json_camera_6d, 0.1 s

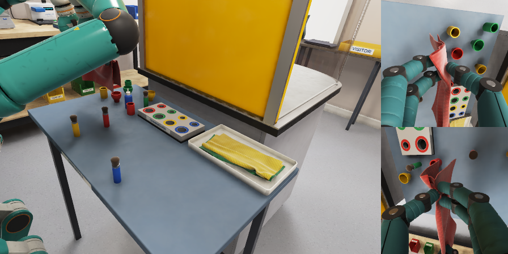R -294 -228 826, 12 75 65, -69 53 -49, 0, tips 0 -16 144, 12 -2 146, -12 -1 144. L -417 -285 942, 11 75 65, 68 -53 50, 1, tips 0 11 144, 12 -13 145, -12 -2 146. Base. Camera 470, 7 -86 -50
{"right": {"position": [-0.294, -0.228, 0.826], "rotation": [0.716, 0.387, -0.581, -0.688, 0.533, -0.493], "gripper": 0.000, "thumb": [0.000, -0.016, 0.144], "index": [0.012, -0.002, 0.146], "middle": [-0.012, -0.001, 0.144]}, "left": {"position": [-0.417, -0.285, 0.942], "rotation": [-0.723, -0.385, 0.573, 0.682, -0.531, 0.503], "gripper": 0.001, "thumb": [0.000, 0.011, 0.144], "index": [0.012, -0.013, 0.145], "middle": [-0.012, -0.002, 0.146]}, "base": [0.000, 0.000, 0.000]}

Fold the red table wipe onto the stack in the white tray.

{"right": {"position": [-0.293, -0.227, 0.826], "rotation": [0.716, 0.389, -0.580, -0.688, 0.533, -0.493], "gripper": 0.000, "thumb": [0.000, -0.013, 0.143], "index": [0.012, -0.006, 0.144], "middle": [-0.012, -0.002, 0.144]}, "left": {"position": [-0.416, -0.285, 0.941], "rotation": [-0.723, -0.386, 0.573, 0.682, -0.531, 0.503], "gripper": 0.000, "thumb": [0.000, 0.006, 0.142], "index": [0.012, -0.013, 0.145], "middle": [-0.012, 0.003, 0.144]}, "base": [0.000, -0.016, 0.000]}
